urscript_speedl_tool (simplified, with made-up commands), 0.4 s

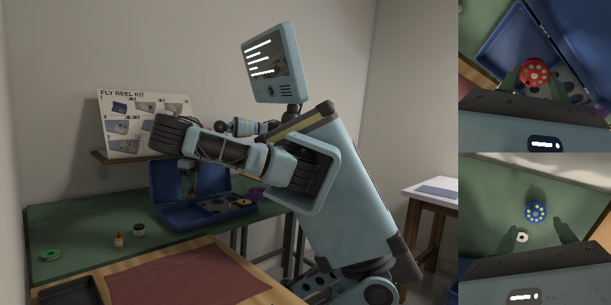R -43 333 1460, 1 100 0, 46 -1 89, 73. L -136 327 984, -1 100 0, 30 0 96, 57. Base. Camera 432, 1 18 98, 100 -5 0

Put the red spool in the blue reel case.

right: speedl(in_tool([0.000, 0.000, 0.000, 0.00, 0.00, 0.00]), a=5)
right: rq_move(86)
left: speedl(in_tool([-0.115, 0.202, 0.027, 0.00, 0.00, 0.00]), a=5)
left: rq_move(135)
set_base([0.000, 0.000, 0.000])
